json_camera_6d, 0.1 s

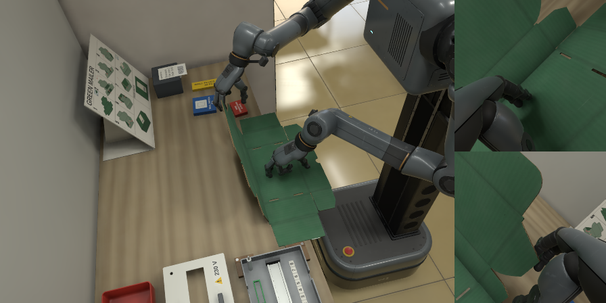R 23 -153 1190, 24 65 72, -87 47 -14, 47, tips 17 15 124, 26 77 124, 6 79 124, -13 41 67. L 196 55 1176, 22 63 75, 97 -17 -15, 96, tips 17 13 122, 29 -106 123, 6 -107 125, -13 -40 67. Base. Camera 1776, -12 -64 -76
{"right": {"position": [0.023, -0.153, 1.190], "rotation": [0.429, 0.590, -0.684, -0.870, 0.473, -0.138], "gripper": 0.047, "thumb": [0.017, 0.015, 0.124], "index": [0.026, 0.077, 0.124], "middle": [0.006, 0.079, 0.124], "ring": [-0.013, 0.041, 0.067]}, "left": {"position": [0.196, 0.055, 1.176], "rotation": [-0.036, -0.760, 0.649, 0.975, -0.171, -0.145], "gripper": 0.096, "thumb": [0.017, 0.013, 0.122], "index": [0.029, -0.106, 0.123], "middle": [0.006, -0.107, 0.125], "ring": [-0.013, -0.040, 0.067]}, "base": [0.000, 0.000, 0.000]}

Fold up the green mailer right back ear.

{"right": {"position": [-0.022, -0.132, 1.204], "rotation": [0.428, 0.593, -0.683, -0.866, 0.484, -0.122], "gripper": 0.047, "thumb": [0.017, 0.014, 0.124], "index": [0.027, 0.076, 0.125], "middle": [0.006, 0.079, 0.124], "ring": [-0.013, 0.041, 0.067]}, "left": {"position": [0.200, 0.062, 1.184], "rotation": [-0.032, -0.765, 0.643, 0.963, -0.195, -0.185], "gripper": 0.096, "thumb": [0.017, 0.013, 0.122], "index": [0.029, -0.106, 0.123], "middle": [0.006, -0.106, 0.126], "ring": [-0.013, -0.041, 0.067]}, "base": [0.000, 0.000, 0.000]}
